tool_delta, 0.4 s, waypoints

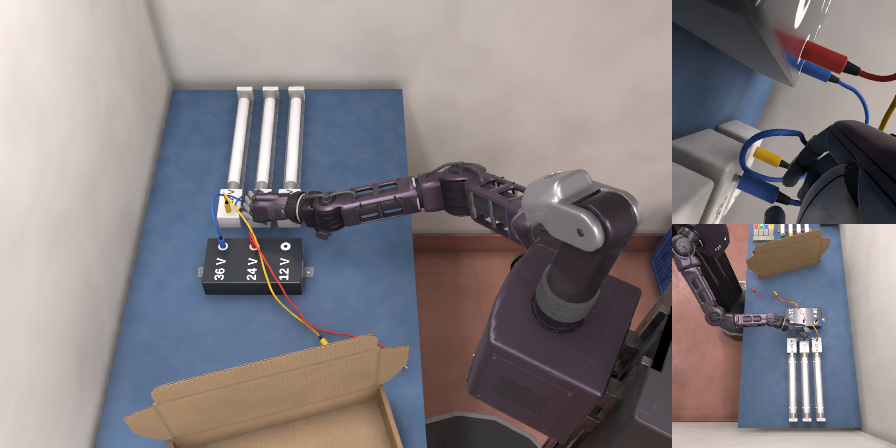R -192 1134 883, -48 37 80, -87 -6 -49, 10, tips 15 24 91, 14 56 92, 6 36 62, -8 34 55, -18 32 50. Base. Camera 1211, -1 81 58, 100 1 0

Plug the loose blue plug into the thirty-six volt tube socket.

R498500499501500497499t499501499i500499500m500500501r500500500l500500500 B500500500
